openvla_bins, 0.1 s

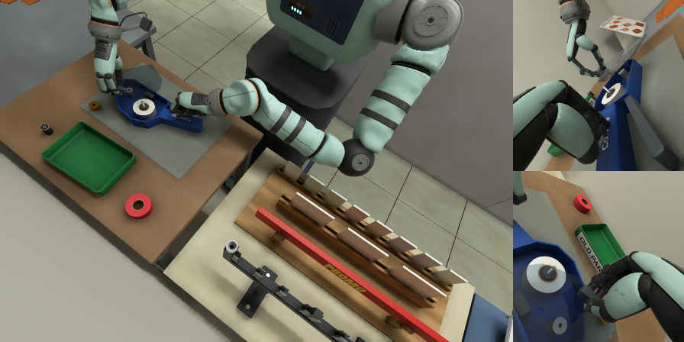R -343 -206 677, -14 43 89, -19 87 -45, 6, tips 13 30 104, 20 49 105, 5 49 105. L -196 -143 705, -55 35 76, 83 28 48, 0, tips 18 -37 67, 14 -43 105, 5 -37 62. Base. Camera 1483, 14 -43 -89

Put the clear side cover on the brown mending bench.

128 125 124 129 126 125 0 128 128 128 128 128 128 128 128 128 128 128 128 128 128 128 0 128 128 128 128 128 128 128 128 128 128 128 128
